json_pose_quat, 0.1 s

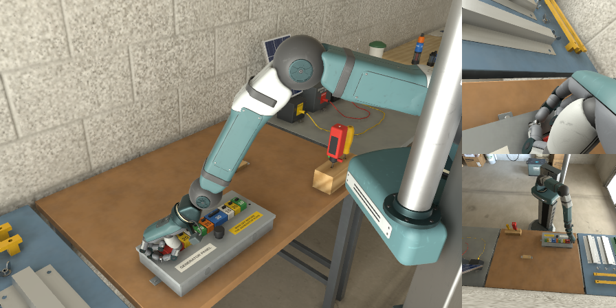R 221 601 850, 0 0 -100, 28 96 0, 1, tips 18 34 106, 19 57 107, 6 44 69. Base. Camera -533 564 1588, 85 -15 -50, -16 -99 2
{"arm": {"position": [0.221, 0.601, 0.850], "rotation": [0.000, 0.142, 0.990, -0.002], "gripper": 0.001, "thumb": [0.018, 0.034, 0.106], "index": [0.019, 0.057, 0.107], "middle": [0.006, 0.044, 0.069]}, "base": [0.000, 0.000, 0.000]}

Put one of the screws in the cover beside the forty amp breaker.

{"arm": {"position": [0.220, 0.600, 0.849], "rotation": [0.001, 0.142, 0.990, -0.002], "gripper": 0.000, "thumb": [0.018, 0.036, 0.106], "index": [0.019, 0.056, 0.107]}, "base": [0.000, 0.000, 0.001]}
